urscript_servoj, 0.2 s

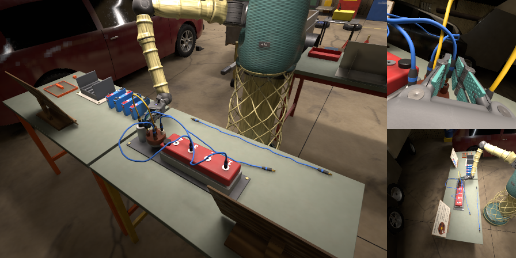R joints 110 50 11 108 -48 72 160, 782 -437 172, 99 13 0, 13 -99 0, 14. Torso joints 827. Camera 1478 141 815, -71 -33 -63, -40 92 -4
servoj([1.9172, 0.8684, 0.1968, 1.8921, -0.8442, 1.2639, 2.7887])
rq_move(224)
set_torso([0.827])

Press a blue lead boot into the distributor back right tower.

servoj([1.9088, 0.8672, 0.2002, 1.8877, -0.8452, 1.2666, 2.7909])
rq_move(255)
